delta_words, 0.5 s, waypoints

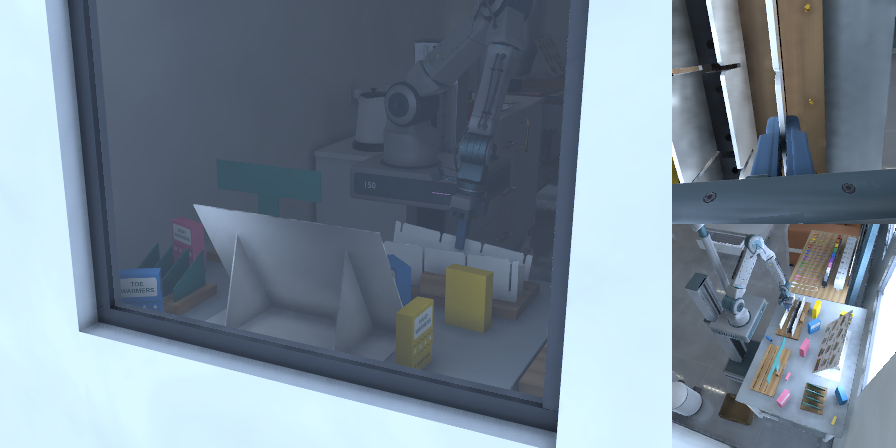R 285 619 1890, -13 99 -1, 47 7 88, 4. Base. Camera 1507, 0 29 96, 100 1 0

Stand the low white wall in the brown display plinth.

R left 1 down 7 tipaway 0 close 4 B500500500
